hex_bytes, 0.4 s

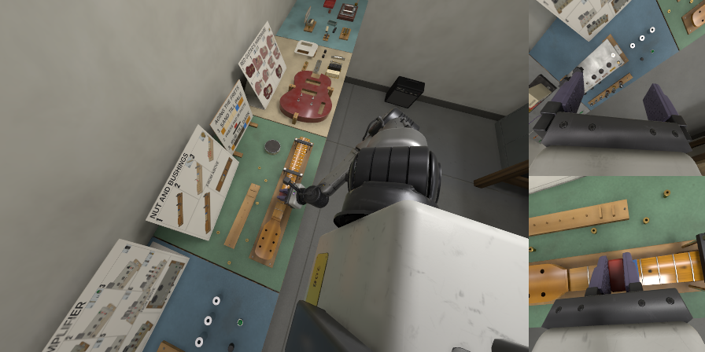R 81 797 268, -67 69 27, 35 -3 94, 21. L -261 355 -362, -18 95 25, 93 8 36, 94. Base. Head -69 66. Camera 889, 0 91 41, 100 0 0

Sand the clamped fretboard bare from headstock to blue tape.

80E5737FA90980990EFFD8008008008008008000008007FC7FF800800
